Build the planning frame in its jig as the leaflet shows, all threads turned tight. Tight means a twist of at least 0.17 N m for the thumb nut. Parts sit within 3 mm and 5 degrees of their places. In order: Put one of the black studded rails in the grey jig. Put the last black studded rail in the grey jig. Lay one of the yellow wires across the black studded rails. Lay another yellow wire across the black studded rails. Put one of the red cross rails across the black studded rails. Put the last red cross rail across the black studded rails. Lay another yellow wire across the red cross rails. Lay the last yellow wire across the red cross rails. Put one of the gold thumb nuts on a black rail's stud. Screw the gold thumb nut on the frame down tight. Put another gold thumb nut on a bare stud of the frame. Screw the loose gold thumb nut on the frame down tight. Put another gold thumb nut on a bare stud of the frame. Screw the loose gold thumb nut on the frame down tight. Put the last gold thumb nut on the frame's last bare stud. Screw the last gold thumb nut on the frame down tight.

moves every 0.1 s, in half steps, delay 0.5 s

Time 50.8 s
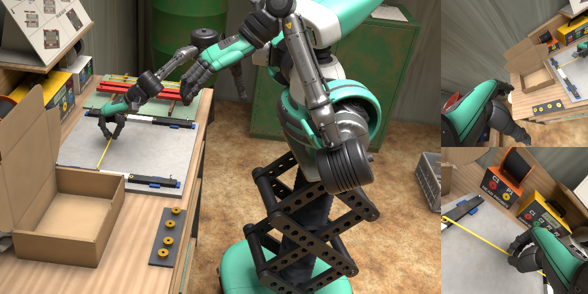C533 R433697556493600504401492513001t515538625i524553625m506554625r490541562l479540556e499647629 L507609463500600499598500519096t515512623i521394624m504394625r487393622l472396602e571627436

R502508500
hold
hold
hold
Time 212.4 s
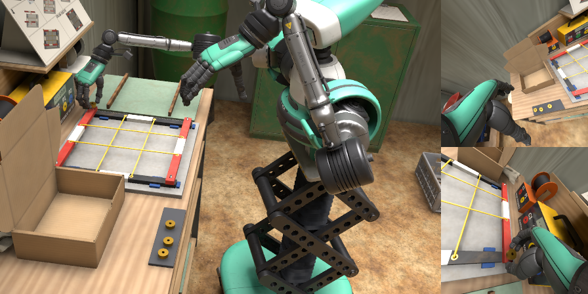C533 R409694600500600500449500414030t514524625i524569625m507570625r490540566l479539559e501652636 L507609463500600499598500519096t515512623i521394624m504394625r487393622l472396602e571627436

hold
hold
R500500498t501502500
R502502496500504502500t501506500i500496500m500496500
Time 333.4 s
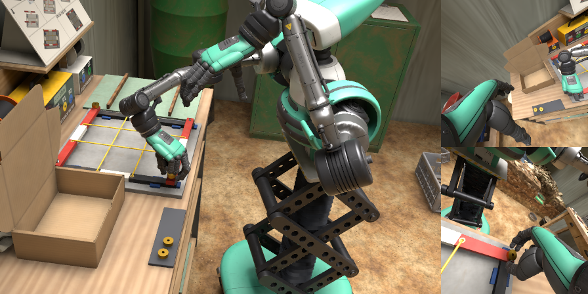C533 R483695511500600499595500468030t515525624i524569625m506570625r490540566l478539559e503647586 L507609463500600499598500519096t515512623i521394624m504394625r487393622l472396602e571627436

R500500500500504500500m500496500
R500500500500520502500t500503500i500496500m500496500
R498500502500554502500t500503500i500496500m500496500e473500574
R498500504500590500500i500501500
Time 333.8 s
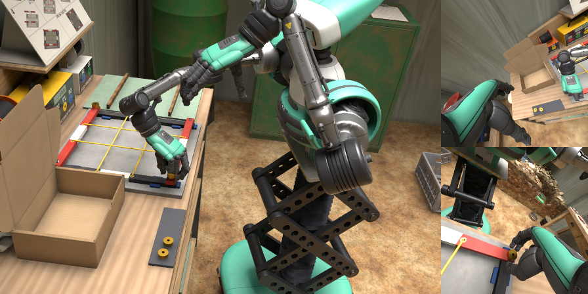C533 R483695512499600500595501468030t515525624i524569625m506570625r490540566l478539559e503646585 L507609463500600499598500519096t515512623i521394624m504394625r487393622l472396602e571627436

R500500504498608500500t501505499i499497499m500498499e475492622
R500500504498608500500t502520493i498489497m499491496r500500498l501500498
R502498502496600500500t505533485i497482494m499484492r500500497e494456585
R504498500496594500500t505533484i497482493m499484492l501500497
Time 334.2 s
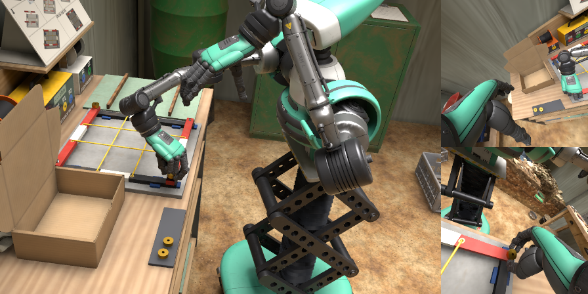C533 R483695511499600500593501463022t515528624i524565625m506565625r490540566l478539559e502647587 L507609463500600499598500519096t515512623i521394624m504394625r487393622l472396602e571627436

R504496500498586500500t505531486i497482494m500485493r500500497e504426532
R504496500498580500500t505529487i498483494m500487494r500500497l501500498
R504496500498578502500t505525490i498485495m500488495l500500498
R506498498498580502500t504522492i498487496m500490496r500500497l500500498e503482488
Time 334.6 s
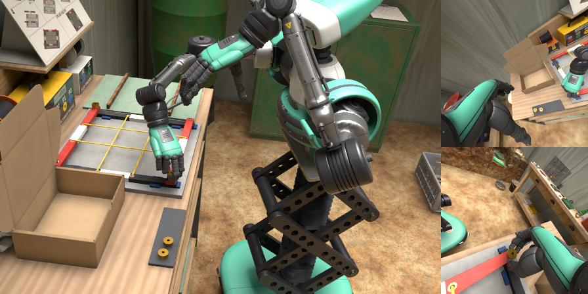C533 R483695512498600502545502411017t515532623i524565625m506563625r490540565l478539559e497645610 L507609464500600499598500519096t515512623i521394624m504394625r487393622l472396602e571627436

R506498498500586502500t504518494i498489497m500492497l500500498e495528480
R504498496498594500500t504514495i499491497m500493497r500501497l500501498
R504498496498602502500t504512497i499492498m500494498l500501498
R504498496500608502500t504511497i499493498m500495498l500501498e510494411
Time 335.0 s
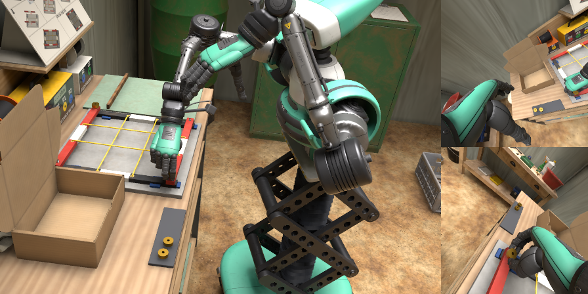C533 R483695512499600501482501402014t514533623i523564625m506561624r490540561l479540556e498630618 L507609463500600499598500519096t515512623i521394624m504394625r487393622l472396602e571627436

R504498494500610502500r499501499
R502498494500610502500l500501499
R502498496500610502500r500501499e523552400
R502498496500612502500t505514496m500494498r500501499
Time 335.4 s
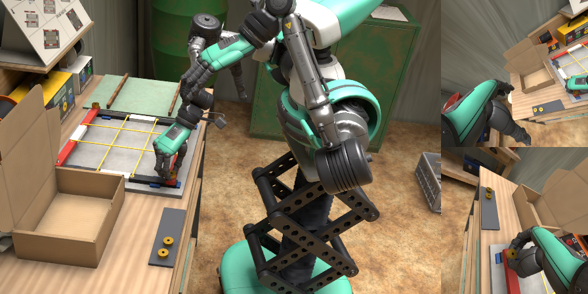C533 R483695512500600500427500432015t513532623i524564625m506562625r490540558l479540553e498631613 L507609464500600499598500519096t515512623i521394624m504394625r487393622l472396602e571627436

R500500496500612500500
R500498496502594500500e540522423
R500498498502552500500
R500498498
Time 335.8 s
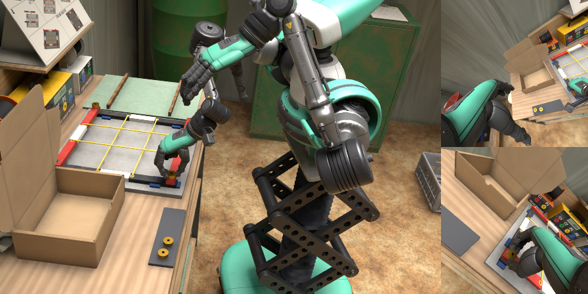C533 R484695512499600500400499506016t513531624i524563625m506562625r490542557l478541551e500632595 L507609463500600499598500519096t515512623i521394624m504394625r487393622l472396602e571627436

Rt506512496r500501500
hold
R500500500
hold
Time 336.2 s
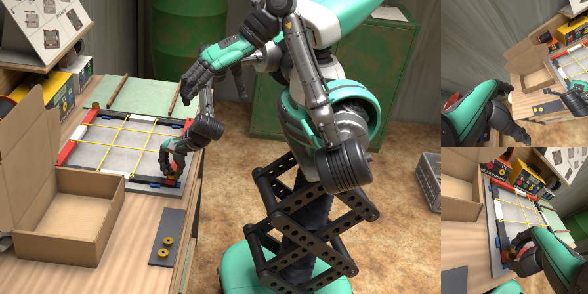C533 R484695511499600500433499574016t513532624i524563625m506562625r490542556l478542551e507641577 L507609463500600499598500519096t515512623i521394624m504394625r487393622l472396602e571627436

hold
hold
R498498498500494500500t502509498i499495499m500497499
R498498496500488500500t501503500i500499500m500499500
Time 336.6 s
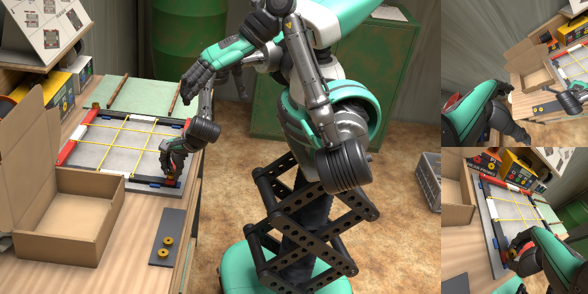C533 R484695511499600500438499579016t514531624i524563625m506562625r490543556l478542551e508641575 L507609464500600499598500519096t515512623i521394624m504394625r487393622l472396602e571627436

R498498498500486500500t500499500i500501500m500501500
R498498498500486500500t500499500i500501500m500501500
R500500498502478500500t500498500i500502500m500502500
R502500500502464500500t500498500i500503500m500502500
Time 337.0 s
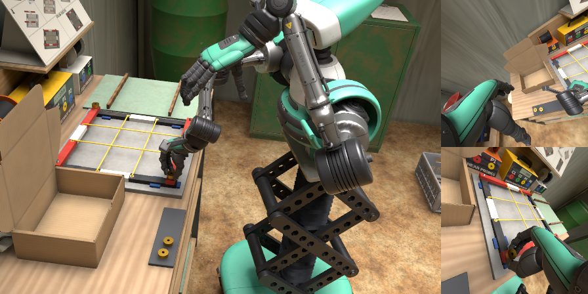C533 R484695511499600500438499579016t515531624i524564625m506561625r490543556l478542551e508641575 L507609463500600499598500519096t515512623i521394624m504394625r487393622l472396602e571627436

R500498502500436500500t500496500i500504500m500504500
R500500504500408498500t500498499m500503499e466492577
R500500504500396498500t500499500i500501500m500502499
R500498504500394498500t500499500m500502500r500499502l500499501
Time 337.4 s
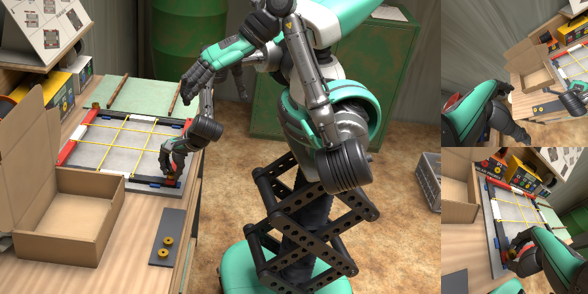C533 R484695511499600500431499573019t515530624i524565626m506563625r490543556l478542551e507641577 L507609463500600499598500519096t515512623i521394624m504394625r487393622l472396602e571627436

R500498502502394500500r500500504l500499503
R500500502500394500500t500498501r500499504l500499503e487498591
R498500502500394498500r500497504l501499505
R498498502500394498500r500498504l500500503
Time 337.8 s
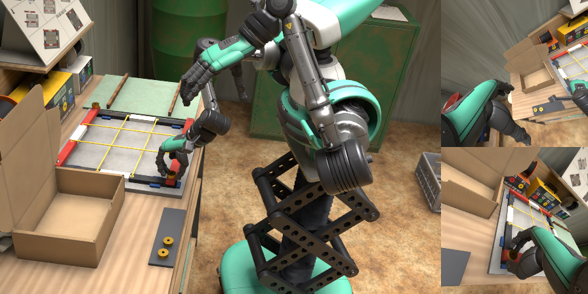C533 R484695511499600501406499534026t515527624i524569626m506567625r490543556l478542551e502639588 L507609463500600499598500519096t515512623i521394624m504394625r487393622l472396602e571627436

R498500502500402498500i499500500r500499505l500500503e500510554
R496500500498410498500
R496500500500414498500
R496498500500416498500r500500501l501500501
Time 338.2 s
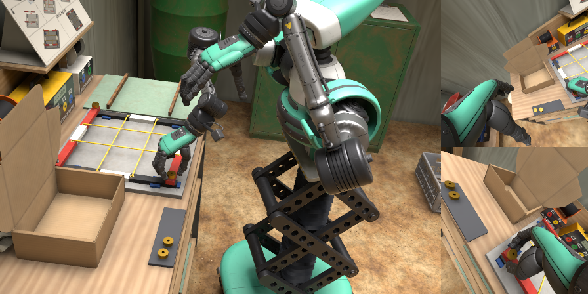C533 R484695512499600501410499456028t515526624i524569626m506569625r490542560l478541554e497638608 L507609463500600499598500519096t515512623i521394624m504394625r487393622l472396602e571627436

R496498498500414498500
R498500498500408498500
R498500498500400498500l500499501
R498500498500396500500e507514409
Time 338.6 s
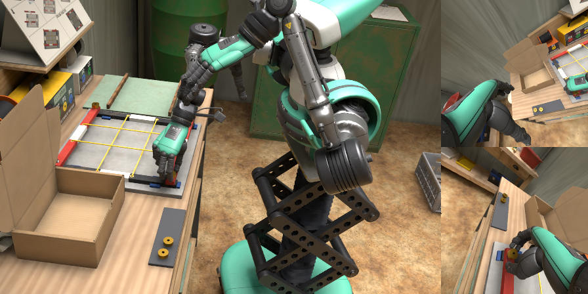C533 R484695512498600501463500407030t515524625i524569626m506569625r490540565l478540557e497640619 L507609463500600499598500519096t515512623i521394624m504394625r487393622l472396602e571627436

R500500498500394500500
R502500498502394500500e529480376
R502500498502398500500
R500496500500432502500
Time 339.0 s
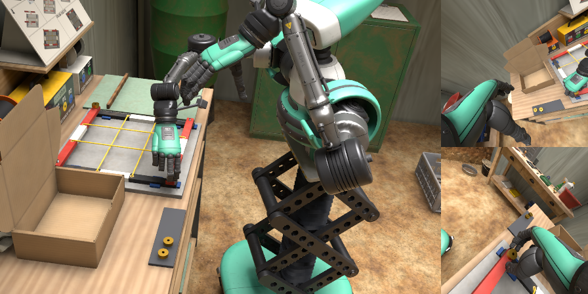C533 R483695512499600501527501404030t515524625i523569626m506569625r490540566l479540558e497648615 L507609463500600499598500519096t515512623i521394624m504394625r487393622l472396602e571627436

R500498500502472502500
R498500504
hold
hold
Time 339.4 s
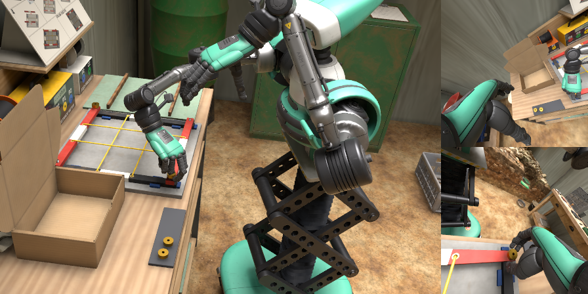C533 R483695512500600500587500451030t515524625i523569626m506569625r490540566l478539559e501649592 L507609463500600499598500519096t515512623i521394624m504394625r487393622l472396602e571627436

R498500498500498500500t500503500i500498500m500498500
R500500496500496500500t500507500i500494500m500495500
R500500498500504500500
R500500500500520502500i500495500m500495500
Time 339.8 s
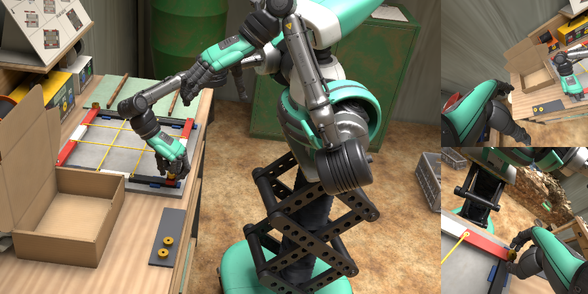C533 R483695511499600500598501480030t515524625i523569626m506569625r490540566l478539559e506646580 L507609463500600499598500519096t515512623i521394624m504394625r487393622l472396602e571627436

R500500502500554502500t501508498i500496499m500497499r500500499e464508581
R500500502498586500500t502516494i499492497m500494497r500500497l501500498
R500500504498604500500t503517494
R500498504498610500500t503515495i499491497m500493497r500500497l501501497e477496624
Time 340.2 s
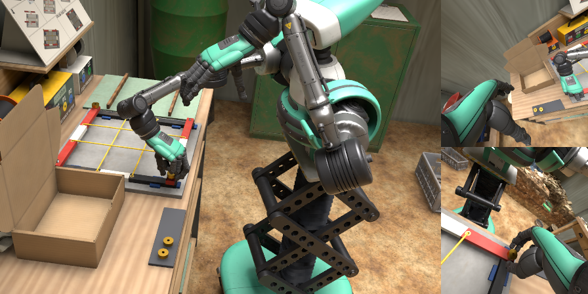C533 R483695511499600500598501482025t515527625i523567626m506567625r490540566l478539559e506646579 L507609463500600499598500519096t515512623i521394624m504394625r487393622l472396602e571627436

R502498502496606500500t503518495i498489497m499491497r500500497
R504498502496600500500t504521493i498487496m499489496r500500497l500500498
R504496500498594500500m499491496r500500497l500500498e500450554
R502498500498586500500t505520493i498489496m500493497r500500497l500500498
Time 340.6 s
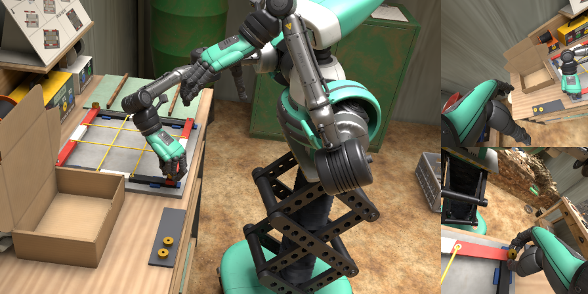C533 R483695511498600501585502447018t514531624i524564626m506563625r490540565l479539559e500648593 L507609463500600499598500519096t515512623i521394624m504394625r487393622l472396602e571627436

R502498500498582500500t505516495i498492498m500495498l500501498e503456512
R504500500498586500500t505514496r500501498l500501498e500498498
R504498498500590500500t504513497m500496499l500501498e497528484
R502498498500596500500t504512497r500501498
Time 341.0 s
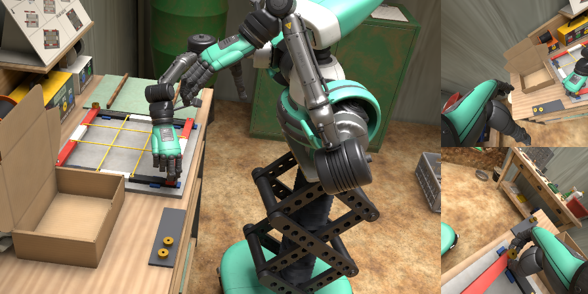C533 R483695512498600501523501403016t513532624i524563625m506562624r490540561l479540556e497645615 L507609463500600499598500519096t515512623i521394624m504394625r487393622l472396602e571627436

R502498496500606502500t504511497i498493498m501496499r499501499l500501499
R502498496500610502500t504509497i498494498m501497499r499501499l500501499
R502498496500612502500t504507498i498495498m500499499r499502499e513502403
R502498498500612502500t504506499i498496499r500501500
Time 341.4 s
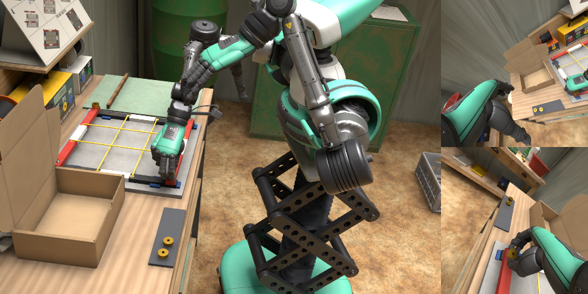C533 R483695512499600501460500408016t514532624i525564626m506562624r490540558l479541553e497638619 L507609463500600499598500519096t515512623i521394624m504394625r487393622l472396602e571627436

R502498498500612502500t504508498i499495498l501499501
R502500498500612500500t504512497i499493498m500496499e535520399
R502500498502612498500e541506403
R504498500502588500500t503513496i498492498m501494498l500500499e537494425
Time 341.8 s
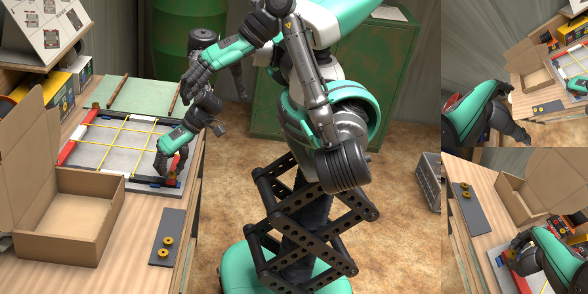C533 R484695512499600500408499461016t514531624i524563626m506562625r490542557l478542551e497641607 L507609463500600499598500519096t515512623i521394624m504394625r487393622l472396602e570627436

R504498500502544500500r500501499
Rt502511497m500495498
Rt502510497i499493498m500495498
Rt502509497m500496498
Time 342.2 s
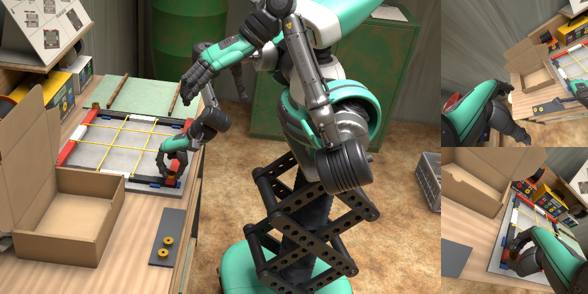C533 R484695511498600499409499541016t515531624i524563625m506563625r490542557l478541552e502644587 L507609463500600499598500519096t515512623i521394624m504394625r487393622l472396602e571627436

R502498500
Rt501508498i498493498
R504498500t501510497i498492497m500495498
Rt502512497i498491497m500494498
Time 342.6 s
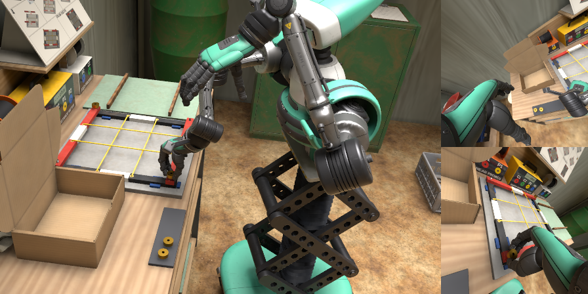C533 R484695511498600500432499573016t515532624i524563626m506563625r490543556l478541551e507643577 L507609463500600499598500519096t515512623i521394624m504394625r487393622l472396602e571627436

hold
Rt502514496
Rt501513496
Rt501509497i498494498m500496498
R502498500500494500500t500503499i499498499m500498499
R502498500500488500500t500499500i500501500m500501500
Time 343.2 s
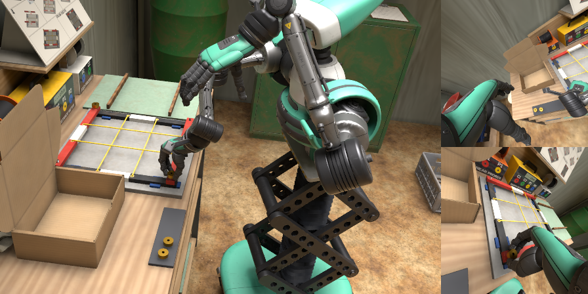C533 R484695511499600500432499573016t516532624i524564625m506563625r490543556l478541551e507643577 L507609463500600499598500519096t515512623i521394624m504394625r487393622l472396602e571627436

R502496500500486500500t500498500m500501500
R500496500500488500500t500498500i500501500m500502500
R500498500500480500500t500497500i500501500m500502500
R500500500500464500500t500494500i500504500m500504500r500499501l500499501e486484527
R498500500500434500500i499504500m500505500r500500503l501498503
R500498502502406498500i499502500r500498506l501498505
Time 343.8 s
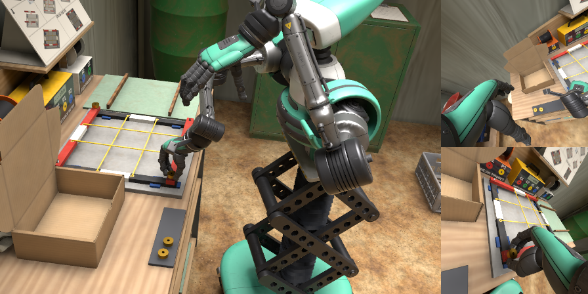C533 R484695511499600500428499569018t516532624i524566626m506565625r490543556l478541551e507643578 L507609463500600499598500519096t515512623i521394624m504394625r487393622l472396602e571627436

R500498504502394498500m501500500r500499503e469496591
R500500504500392500500t499499500r500497504
R500500502500392500500r500498504l500501503
R500500502500392498500
